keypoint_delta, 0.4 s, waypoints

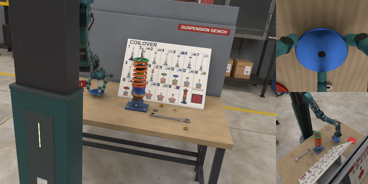R -208 660 1598, 0 100 0, -65 0 -76, 83, tips 0 -50 152, 43 25 152, -44 25 152. Base. Camera 692, 3 37 93, 100 -9 0

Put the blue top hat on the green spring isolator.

R578388524510499475505503523t500514498i484490497m518489497 B500500500
